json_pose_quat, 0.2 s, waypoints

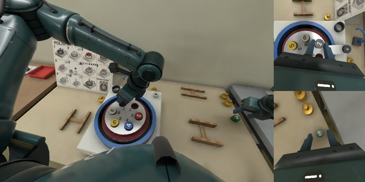R 478 -434 842, 33 -9 -94, -27 -96 0, 48. L 368 134 950, 14 51 -85, 96 -26 0, 30. Base. Head 12 45. Camera 109 17 1266, 69 15 -71, 21 -98 0
{"right": {"position": [0.478, -0.434, 0.842], "rotation": [0.021, 0.975, -0.133, 0.174], "gripper": 0.048}, "left": {"position": [0.368, 0.134, 0.950], "rotation": [0.166, -0.764, -0.584, -0.219], "gripper": 0.030}, "base": [0.000, 0.000, 0.000], "head": [0.210, 0.785]}

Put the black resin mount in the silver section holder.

{"right": {"position": [0.478, -0.434, 0.839]}, "left": {"position": [0.368, 0.134, 0.948], "rotation": [0.165, -0.765, -0.583, -0.219], "gripper": 0.000}}
